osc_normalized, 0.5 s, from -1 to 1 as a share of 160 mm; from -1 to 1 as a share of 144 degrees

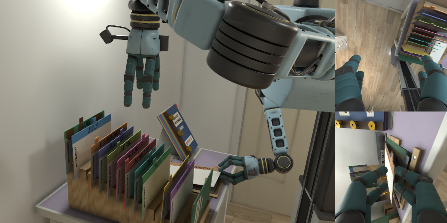R 176 -237 42, 96 -5 -27, -27 3 -96, 13, tips 19 -14 131, 19 15 132, -19 15 131, -19 -15 131. L 415 218 461, 0 0 -100, 0 -100 0, 112, tips 19 66 131, 19 -66 131, -19 -66 131, -19 66 131. Base. Camera 301 895 663, 8 -94 -33, -99 -11 6

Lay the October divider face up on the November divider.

[-0.090, 0.058, 0.370, -0.045, -0.037, 0.049, 0.77, 0.000, 0.000, 0.000, 0.000, 0.000, 0.000, 0.000, 0.000, 0.000, 0.000, 0.000, 0.000, 0.000, 0.000, 0.000, 0.000, 0.000, 0.000, -1.00, 0.000, 0.000, 0.000, 0.000, 0.000, 0.000, 0.000, 0.000, 0.000, 0.000, 0.000, 0.000, 0.000, 0.000, 0.000]
